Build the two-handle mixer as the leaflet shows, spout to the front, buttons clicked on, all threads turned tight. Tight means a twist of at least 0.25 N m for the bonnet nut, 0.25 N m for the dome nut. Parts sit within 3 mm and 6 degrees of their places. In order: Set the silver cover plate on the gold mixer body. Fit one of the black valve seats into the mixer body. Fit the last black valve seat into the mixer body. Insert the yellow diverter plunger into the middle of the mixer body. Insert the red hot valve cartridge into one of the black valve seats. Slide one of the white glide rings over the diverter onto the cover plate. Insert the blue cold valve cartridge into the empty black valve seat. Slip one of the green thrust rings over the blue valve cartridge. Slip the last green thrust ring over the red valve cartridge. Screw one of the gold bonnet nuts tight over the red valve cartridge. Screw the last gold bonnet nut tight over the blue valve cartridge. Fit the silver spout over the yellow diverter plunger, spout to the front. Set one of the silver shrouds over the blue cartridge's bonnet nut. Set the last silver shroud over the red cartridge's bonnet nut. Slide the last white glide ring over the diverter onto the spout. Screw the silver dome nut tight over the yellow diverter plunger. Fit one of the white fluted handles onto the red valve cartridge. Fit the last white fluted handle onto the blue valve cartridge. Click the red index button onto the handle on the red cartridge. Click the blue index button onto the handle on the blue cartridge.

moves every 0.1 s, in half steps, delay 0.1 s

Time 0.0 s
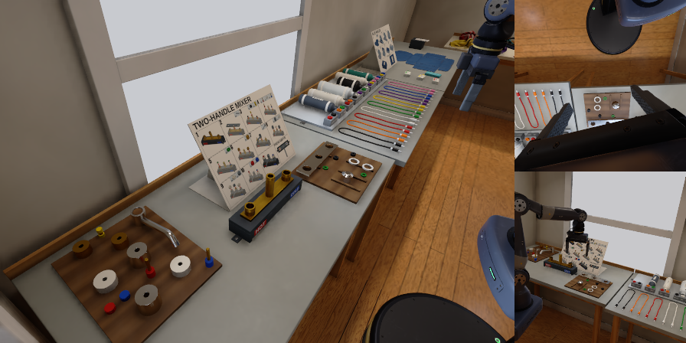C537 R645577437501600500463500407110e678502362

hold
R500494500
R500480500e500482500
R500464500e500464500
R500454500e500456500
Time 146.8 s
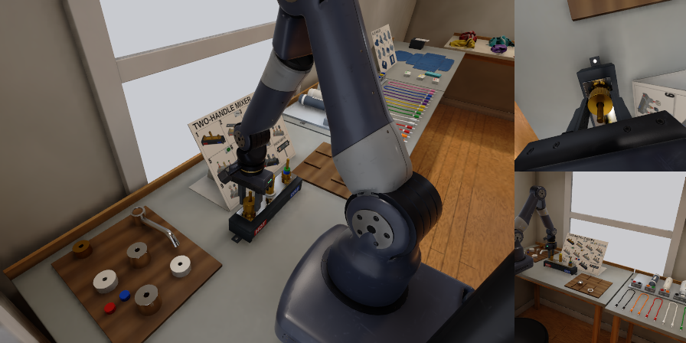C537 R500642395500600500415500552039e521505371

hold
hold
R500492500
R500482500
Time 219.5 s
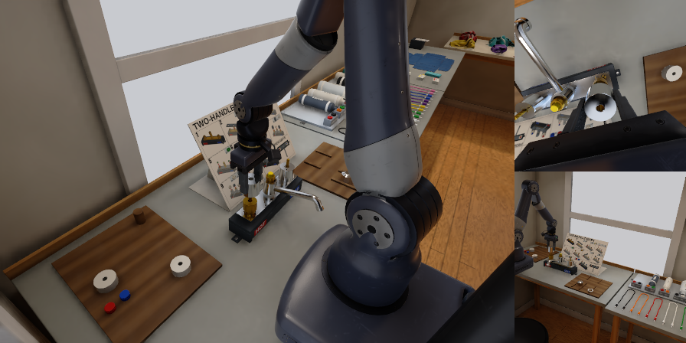C537 R500625395501600499441500419049e531496359

R500530500
R502512500
R502504500
hold
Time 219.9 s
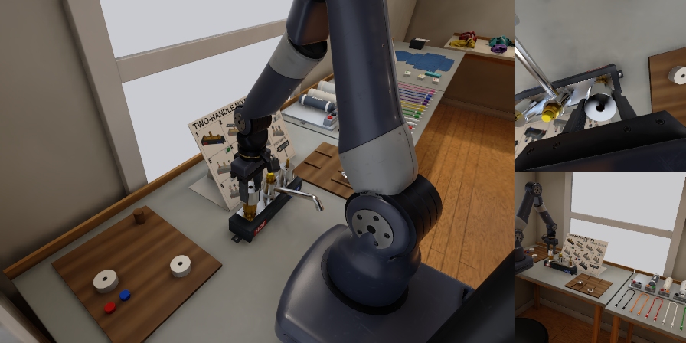C537 R500631395501600500441500419049e527499364

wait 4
R500498498
hold
hold
hold
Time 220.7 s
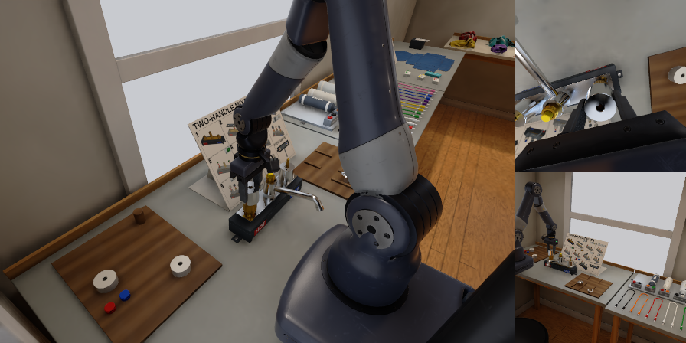C537 R500631395500600500441500419049e527499364

R500500500
R500502500
R502504500
R502506500
R502506500
R502504500
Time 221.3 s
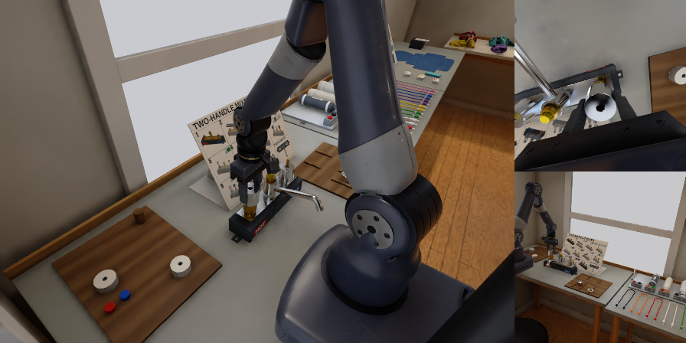C537 R500632395500600500441500419049e526500365

R502504500
R500506500
R500506500
R500504500
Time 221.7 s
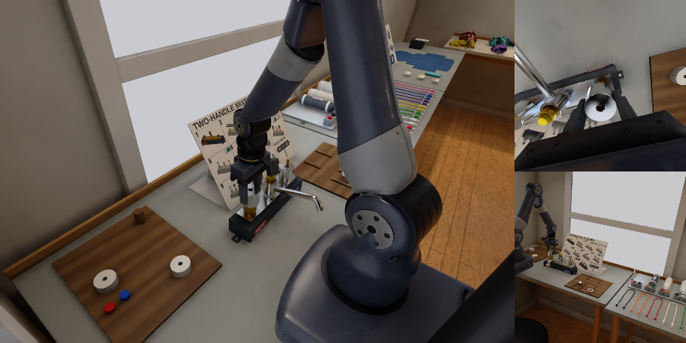C537 R500634395501600500441500419049e526500365

R502504500
R502504500
R502506500
R502508500
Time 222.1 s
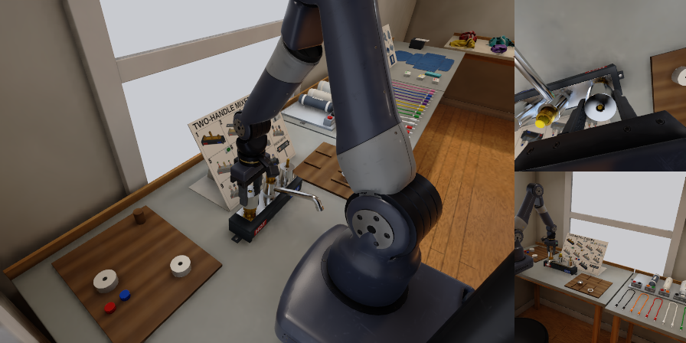C537 R500635395500600500441500419049e525501366

R502510500
R502510500
R500510500
R500510500
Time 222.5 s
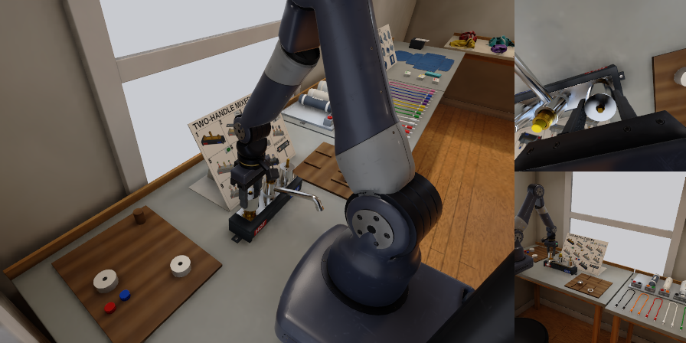C537 R500637395501600500441500419049e524502368

R500510500
R502510500
R502510500
R502510500
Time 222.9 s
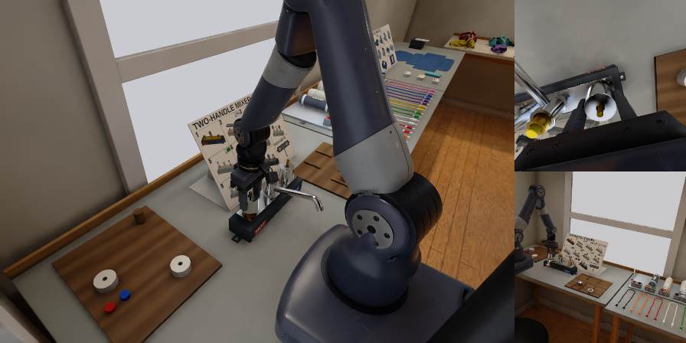C537 R500639395501600500441500419049e522504370

R500510500
R500510500
R502508500
R502504500
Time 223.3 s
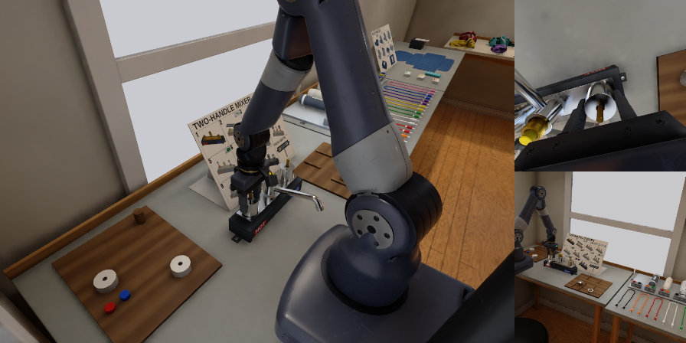C537 R500642395501600500441500419049e521505371

hold
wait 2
R502502500500500500513
hold
hold
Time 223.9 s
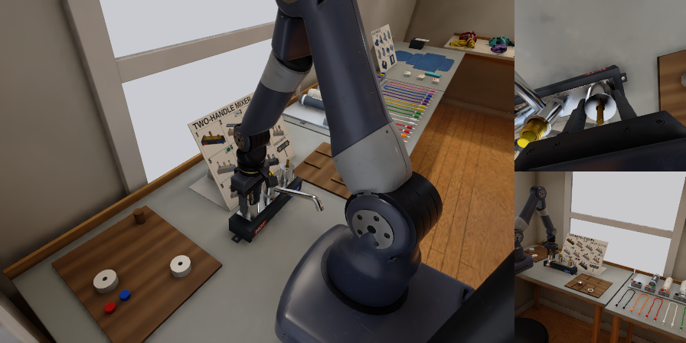C537 R500642395501600500441500419051e520506371

hold
R500492500
R500478500
R500464500
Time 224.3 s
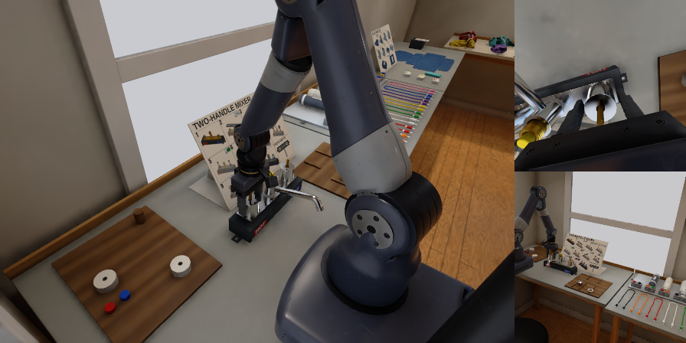C537 R500642395501600500441500419062e521505371

R501452498
R509442502500500500493
R522436513
R543442527
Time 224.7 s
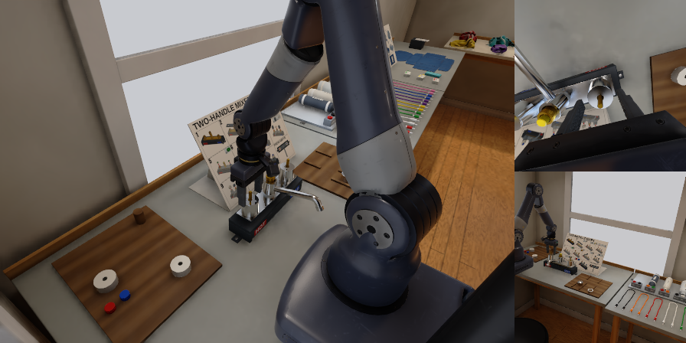C537 R500632395500600500441500419058e527500365

R566454544
R580472553
R586486558
R588494559
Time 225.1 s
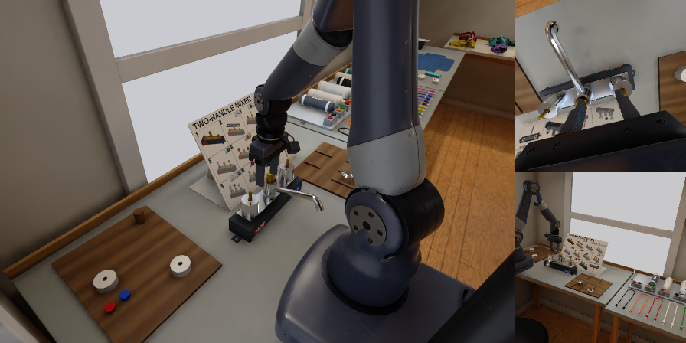C537 R513622404500600499441500419055e538495362

R590502559
R590506557
R588510559
R588514557
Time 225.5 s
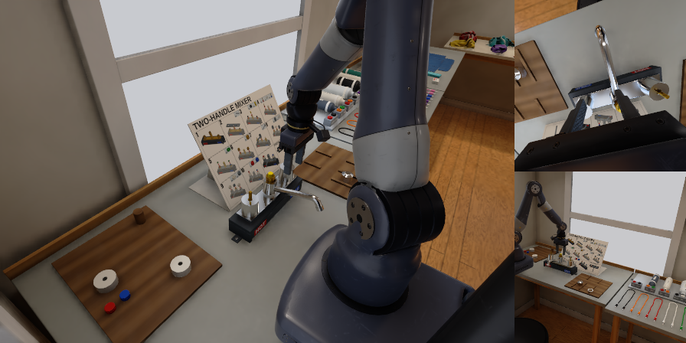C537 R533622416500600499441499419055e546496368

R588516557
R588518557
R586520558
R586522558
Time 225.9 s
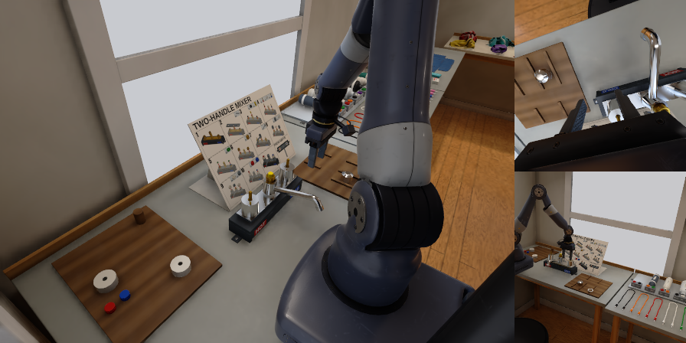C537 R552625429500600499441499419055e554500377

R585524556
R585524556
R585526556
R583528554
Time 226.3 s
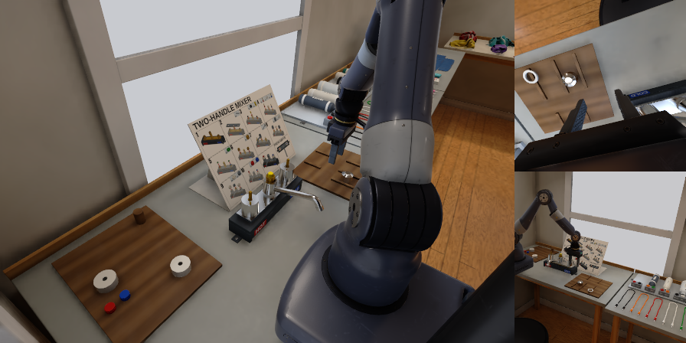C537 R571630442500600499441499419055e564508387

R581530555
R583532554
R580534553
R578538551
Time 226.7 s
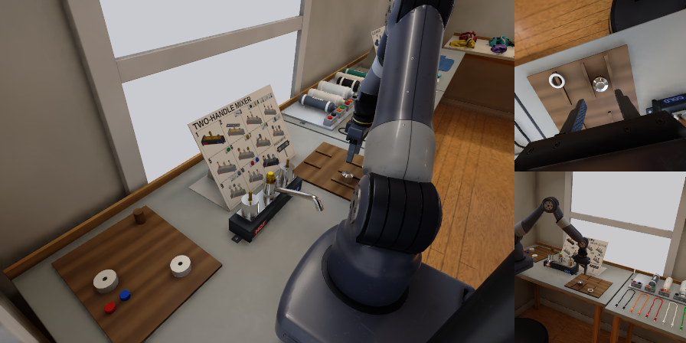C537 R590637454500600499441499419055e574519397

R578542549
R568544545
R553544534
R536538522
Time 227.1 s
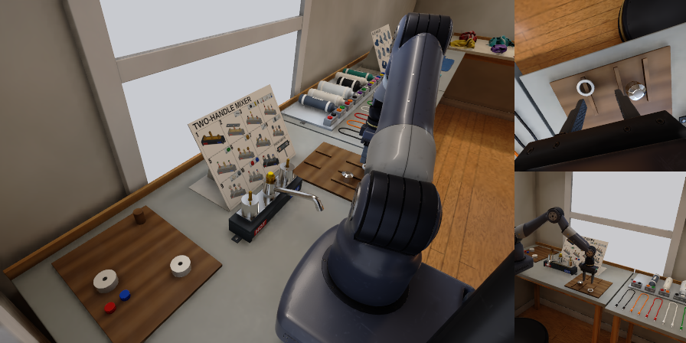C537 R606646465500600499441499419055e584533405

R519530512
R508520506
hold
hold
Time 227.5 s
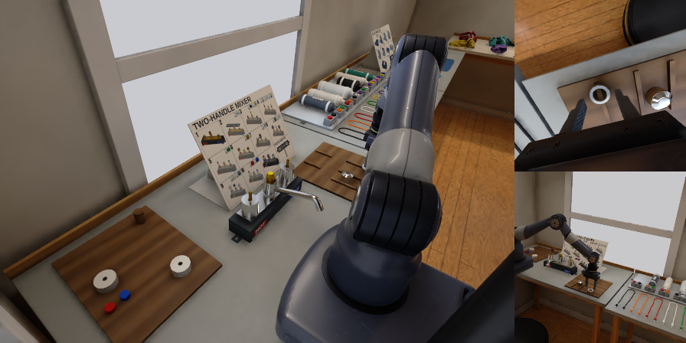C537 R612653468500600499441499419055e587542408

hold
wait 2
R497498497
hold
hold
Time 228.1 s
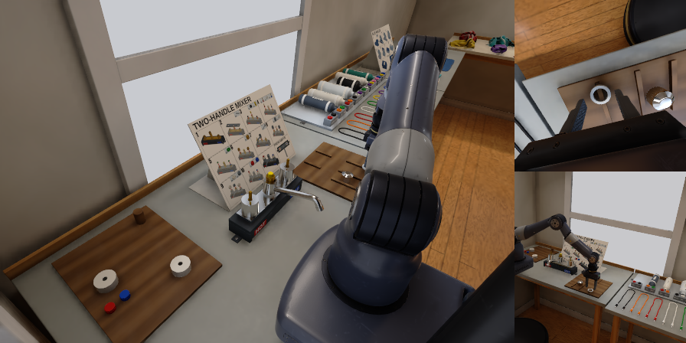C537 R612654468500600499441500419055e587542408

hold
R500508498
R498518499
R498520499
R500516500
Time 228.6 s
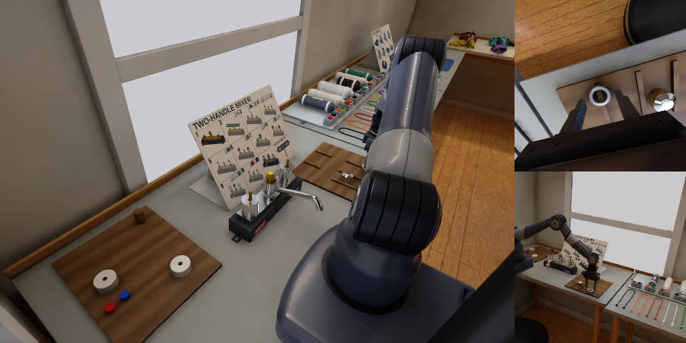C537 R612656468500600499441500419055e587543409

R500510500
R500506498
hold
hold
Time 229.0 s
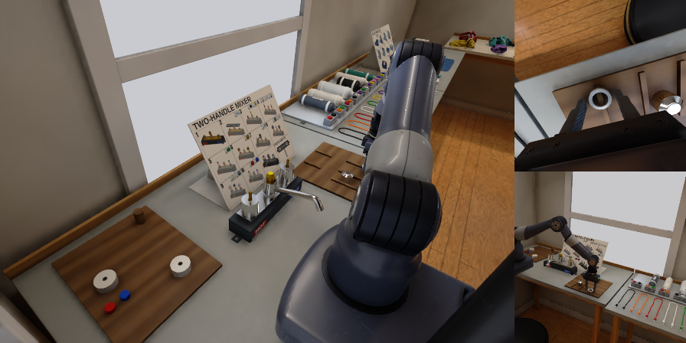C537 R612658469500600499441500419055e588545409

R500500498500500500475
hold
hold
hold
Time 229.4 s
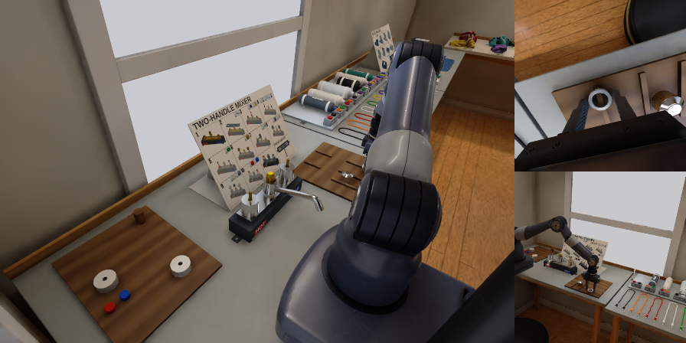C537 R612659468500600499441499419043e588545409

hold
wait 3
R498480499
R493462496
R476444485
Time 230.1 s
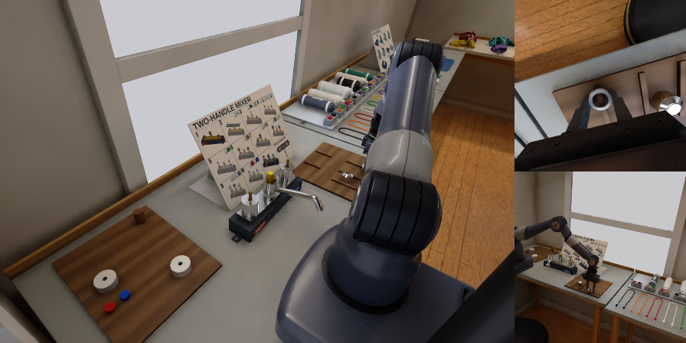C537 R612657469500600499441500419040e587544409

R457432475
R438430463
R424440457
R417448454
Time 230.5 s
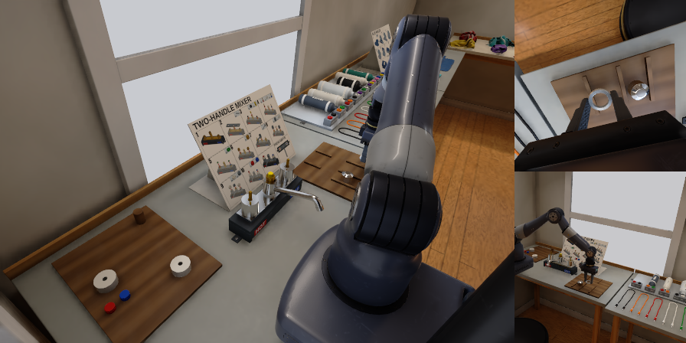C537 R603644464500600500441500419040e581530403

R414454451
R414458451
R414462451
R412464449
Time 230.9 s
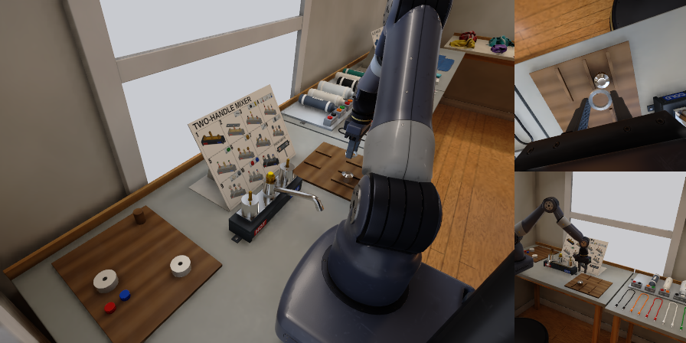C537 R584634453501600500441500419040e571516395

R409466448
R410470450
R410472450
R410474450
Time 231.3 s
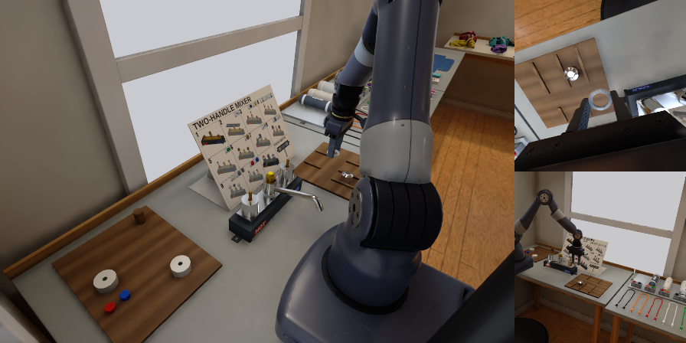C537 R564626442501600500441500419040e560506385

R409476448
R407480448
R407482448
R407486448
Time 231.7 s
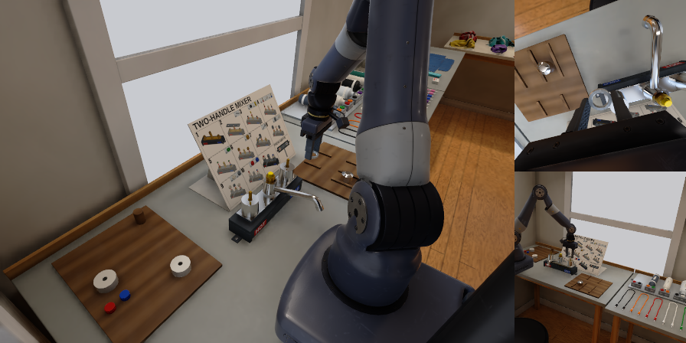C537 R544621431501600500441500419040e550500376

R407490448
R410498450
R417510454
R440526465
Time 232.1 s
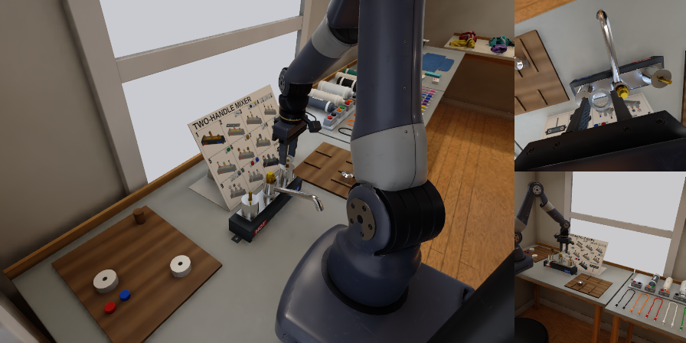C537 R524619420501600500441500419040e542497368

R467538481
R484536494500500502500
R496526499
R502514500
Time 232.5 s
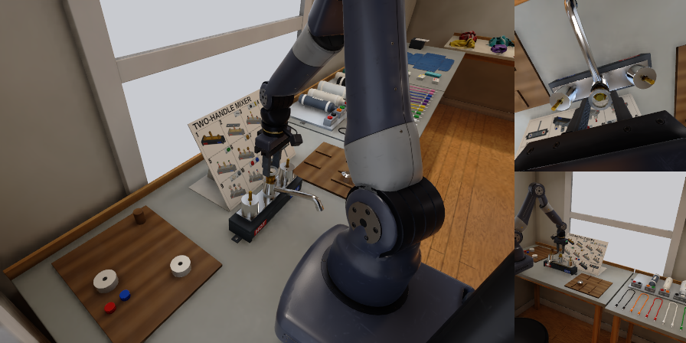C537 R514626415501600500441500419040e536499371

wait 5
R502500500
hold
R502500500
hold
